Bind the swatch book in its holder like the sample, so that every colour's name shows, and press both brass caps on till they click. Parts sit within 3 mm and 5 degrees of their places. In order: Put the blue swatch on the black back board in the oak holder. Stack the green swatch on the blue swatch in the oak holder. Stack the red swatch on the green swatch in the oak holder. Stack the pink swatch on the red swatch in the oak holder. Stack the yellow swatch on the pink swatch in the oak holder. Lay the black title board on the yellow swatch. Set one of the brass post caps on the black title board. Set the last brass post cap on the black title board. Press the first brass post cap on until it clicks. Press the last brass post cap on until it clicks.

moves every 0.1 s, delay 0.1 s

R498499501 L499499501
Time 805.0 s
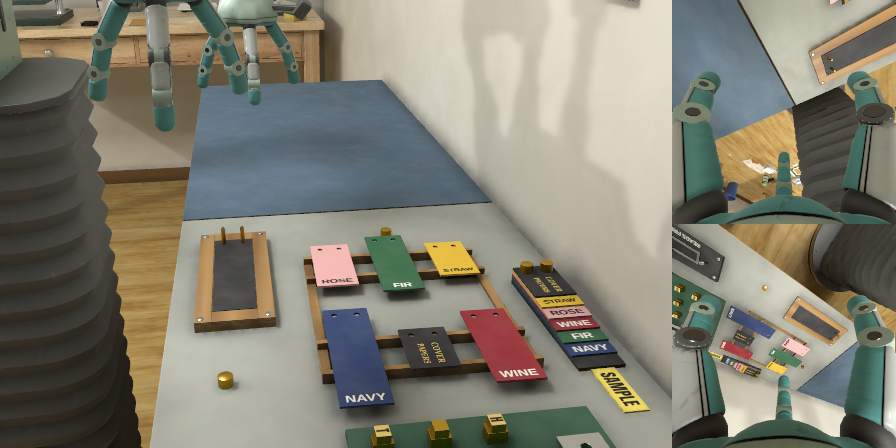C523 R460539424500600500481500598142t500418647i571541647m429541647e410465377 L467559525500600500519500402142t500582647i571459647m429459647e438501589

B501498506
B503492521
B506485538
R501499499 B508482546
B507484542
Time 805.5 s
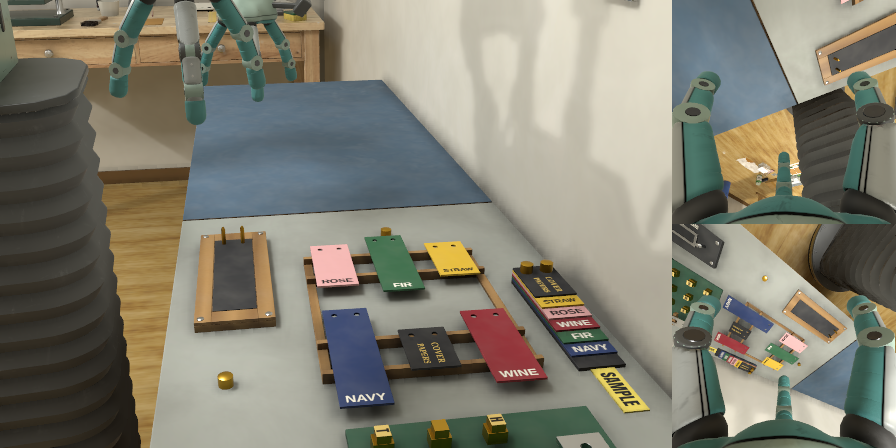C523 R467539429500600500474500596142t500418647i571541647m429541647e418465377 L467559530500600500526500404142t500582647i571459647m429459647e434501590

B504490526
hold
hold
hold
hold
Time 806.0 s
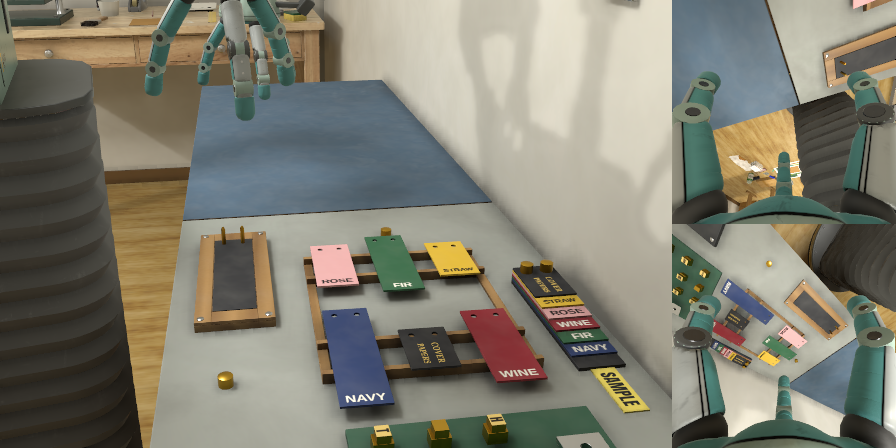C523 R473539433500600500467500595142t500418647i571541647m429541647e430464379 L466559533500600500532500405142t500582647i571459647m429459647e428501593

hold
hold
hold
hold
hold
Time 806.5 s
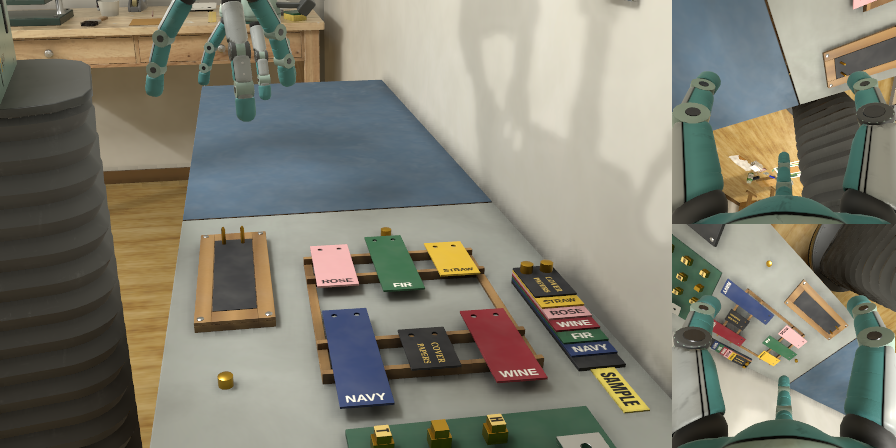C523 R474539432500600500468500595142t500418647i571541647m429541647e430465379 L467559533500600500532500405142t500582647i571459647m429459647e429501592

hold
hold
Rt500501499i499499499m501499499
Rt500499499i490495503m510495503
Rt500500499i483490505m517490505
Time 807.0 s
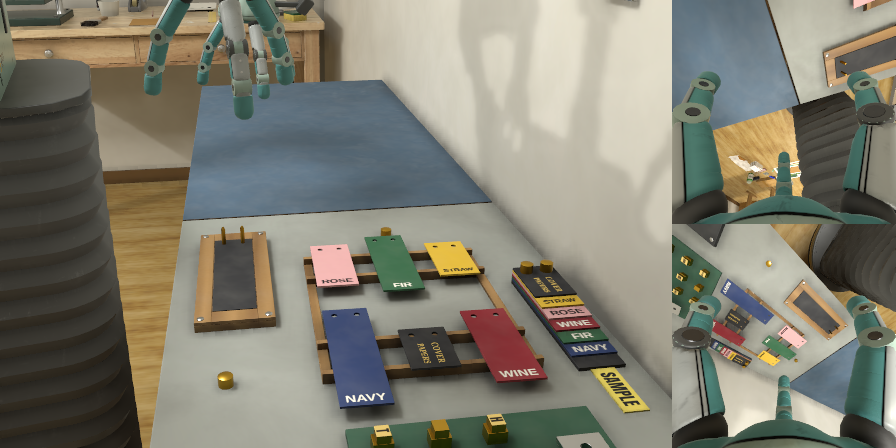C523 R473539433500600500468500595142t500419646i570540647m430540647e430465379 L467559533500600500532500405142t500582647i571459647m429459647e429501592

Rt500502500i483490505m517490505
Ri483490503m517490503
Rt500503500i483490502m517490502
Rt500504501i483490501m517490501
Rt500506500i483490499m517490499
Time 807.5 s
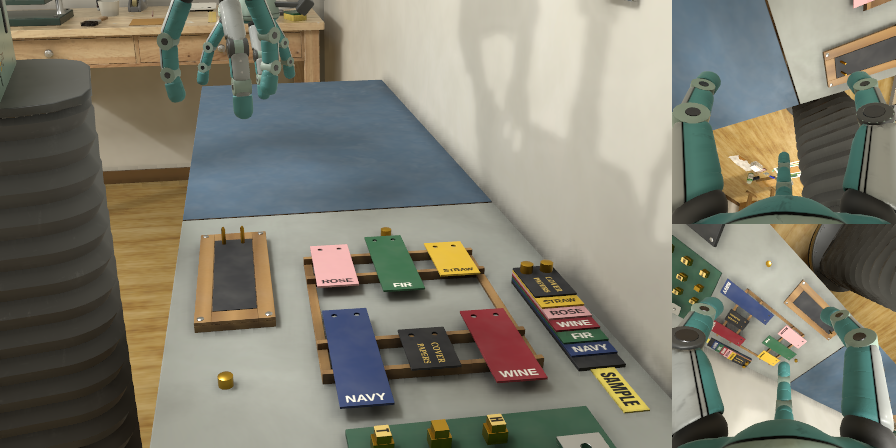C523 R473539433500600500468500595106t500421646i545526652m455526652e430465379 L467559533500600500532500405142t500582647i571459647m429459647e429501592

Rt500509500i483490498m517490498
Rt500509500i483490497m517490497
Ri485491496m515491496
Ri489494496m511494496
hold
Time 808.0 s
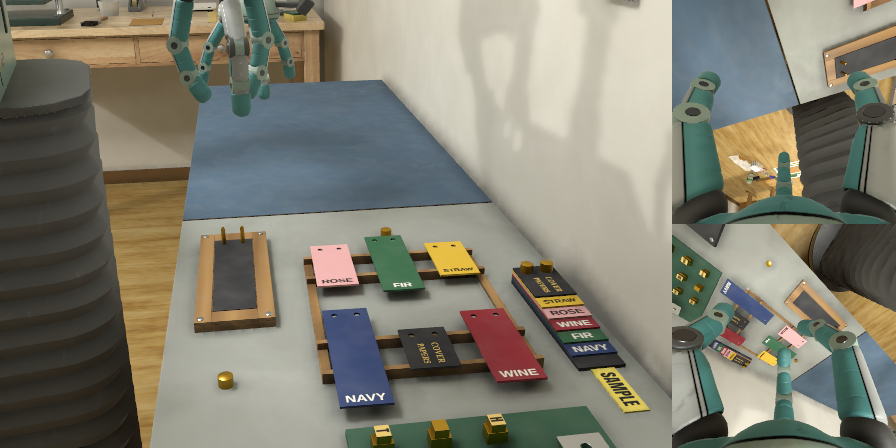C523 R473539433500600500468500595059t500433647i519511648m481511648e430465379 L467559533500600500532500405142t500582647i571459647m429459647e429501592

Rt500499500
hold
R498498501
R497497501
hold
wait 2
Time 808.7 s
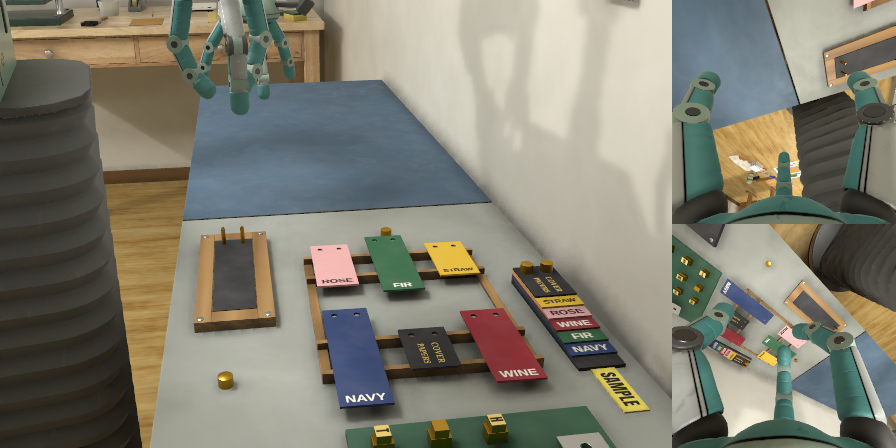C523 R473539433500600500468500595056t500432647i517510647m483510647e430464379 L467559533500600500532500405142t500582647i571459647m429459647e429501592

hold
R499499500
R499499497
R500498493501500499500
R501498488
R502499484501500498500
R502500479501500498500e490507488
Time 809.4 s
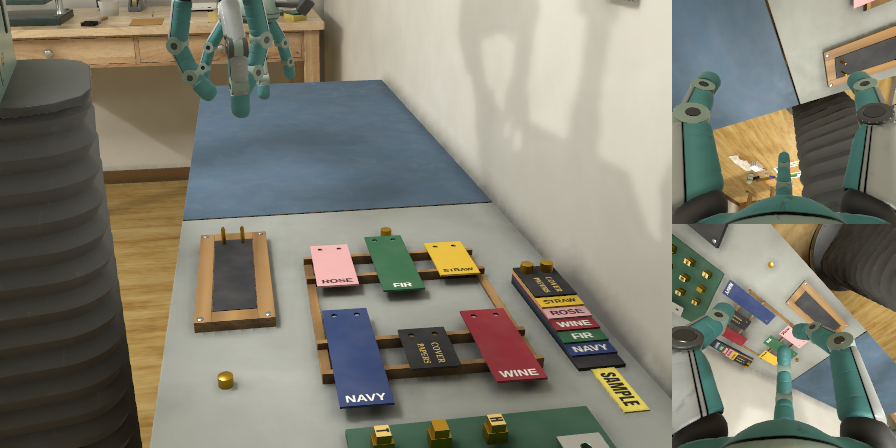C523 R474539429501600501468499595056t500432647i517510647m483510647e429466376 L467559533500600500532500405142t500582647i571459647m429459647e429501592

R502501476502500497500e487509486
R502502472502499497500e485512483
R502505470503498497500e485517481
R502508469503498498500
R501512468503497498500
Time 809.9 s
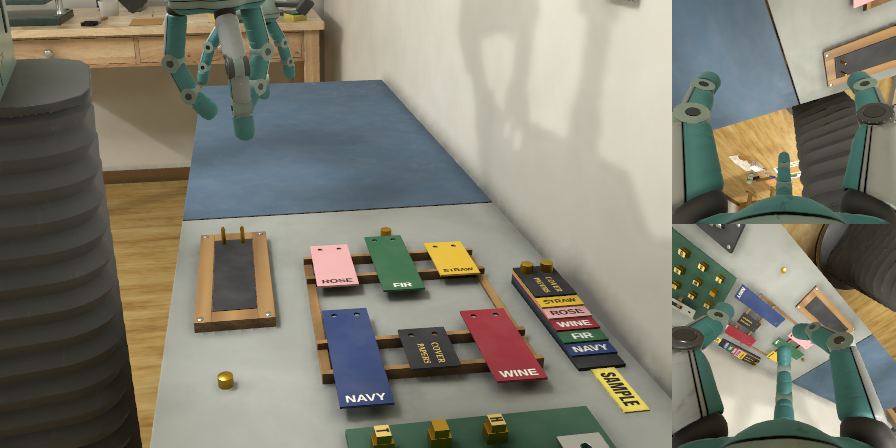C523 R476541417505600506466496594056t500432647i517510647m483510647e421472368 L467559533500600500532500405142t500582647i571459647m429459647e429501592

R500515469503496498500
R500519471504494498500e488533479
R499523474504493498500e491537480
R499528478504491499500e495540482
R500531483504490499500e499539486
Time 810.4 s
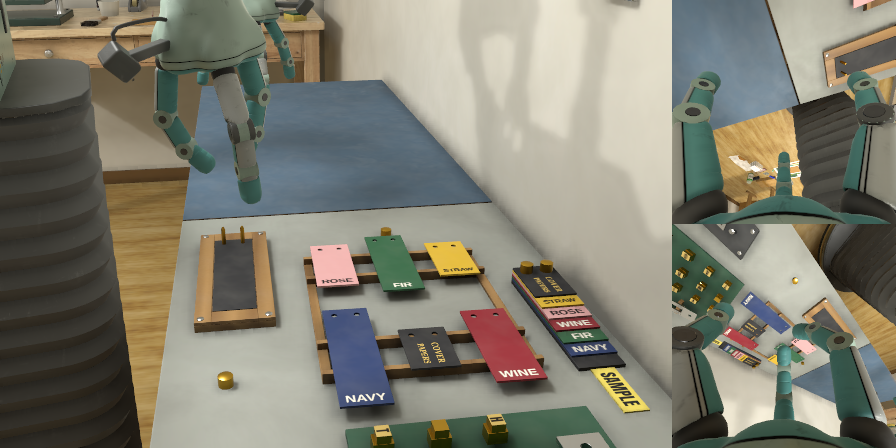C523 R477550403507599513458491590056t500432647i517510647m483510647e414486358 L467559533500600500532500405142t500582647i571459647m429459647e429501592

R501534489504487500500e504543488
R503535495504485500500e509544491
R504536501503483499500e512543494
R506535507502482499500e518543498
R507534512502480499500e521540501
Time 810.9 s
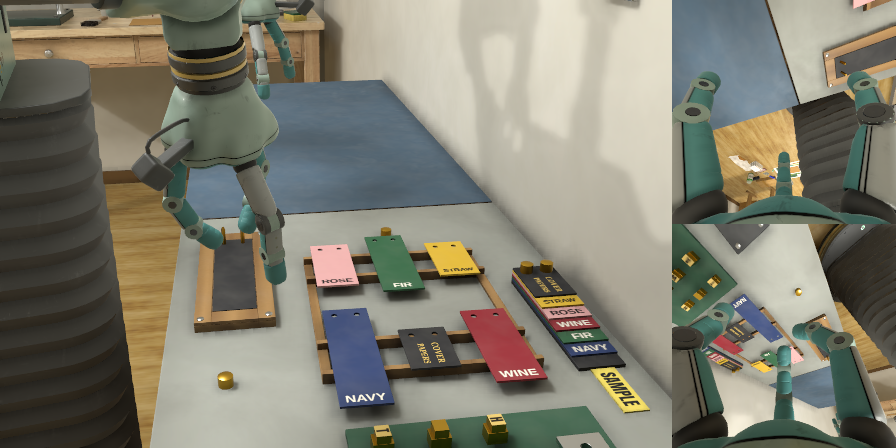C523 R479567400503598521438485577056t500432647i517510647m483510647e415504352 L467559533500600500532500405142t500582647i571459647m429459647e429501592

R509531516501479499500e525535504
R511529519500478498500e527530508
R512525522499477497500e530528511
R513522522498476497500e531523513 Le500500499
R513518522497477497500e532518514
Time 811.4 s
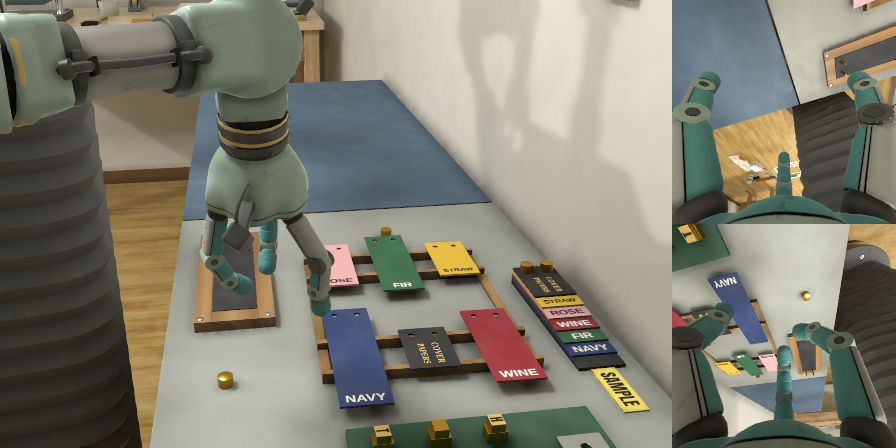C523 R484581408498597522415486551056t500432647i517510647m483510647e426520355 L467559533500600500532500405142t500582647i571459647m429459647e429501592

R514513521495476496500e533511516
R514511521494477496500e532507517
R513507518494479497500e530501517
R513504515494481497500e526500516
R512501512494482497500e525496516
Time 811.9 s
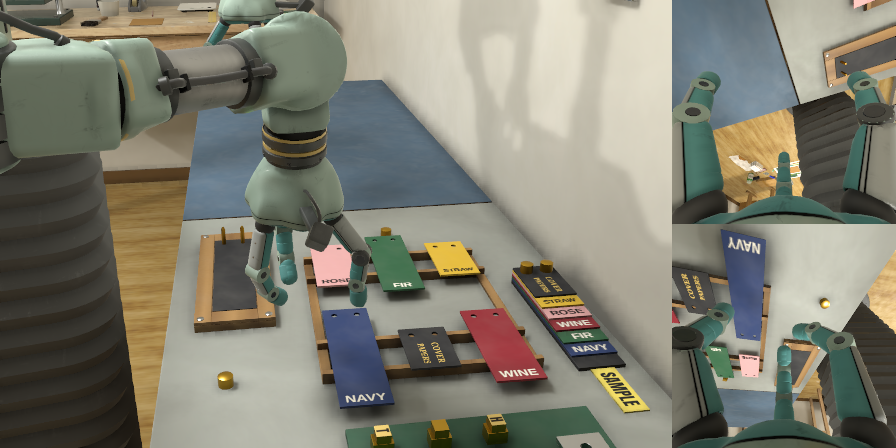C523 R491587417496599513402493518056t500432647i517510647m483510647e439525362 L467559533500600500532500405142t500582647i571459647m429459647e429501592

R511500510494484497500e520497514
R510498508494486497500e519493513
R509498507494488497500
R508497505495490497500
R505497504496492498500
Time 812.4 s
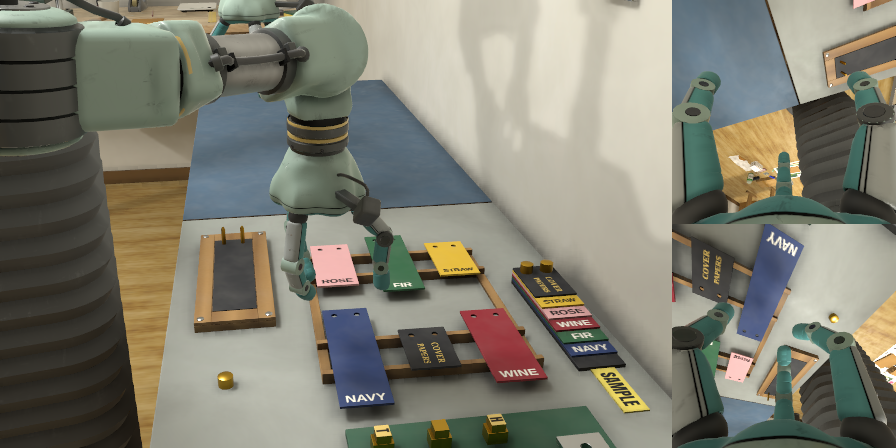C523 R497588421499600502400499493056t500432647i517510647m483510647e449522369 L467559533500600500532500405142t500582647i571459647m429459647e429501592

R503497502498495499500
R501498501499497499500
hold
R499498501
hold
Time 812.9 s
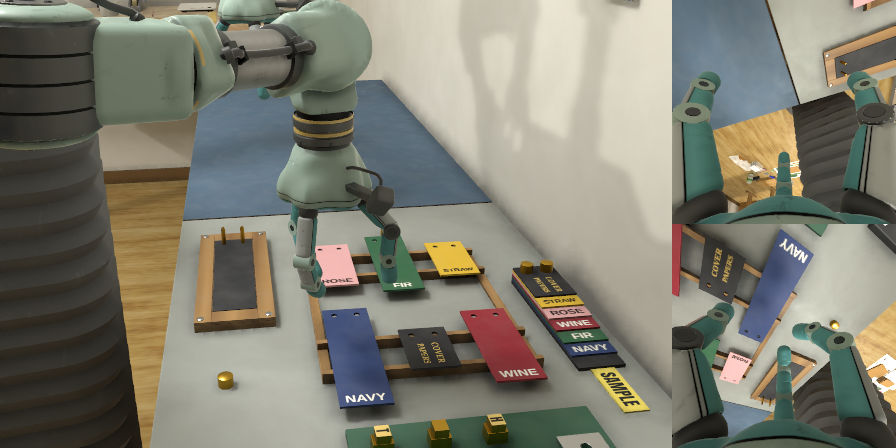C523 R498587421500600500401500487056t500432647i517510647m483510647e450522370 L467559533500600500532500405142t500582647i571459647m429459647e429501592

hold
R499504501t500498500 L491499511
R499512500499500500500e505502504 L482499522
R499520500e505503504 L472499536
R499524500 L465499544
R499527500 L462499549
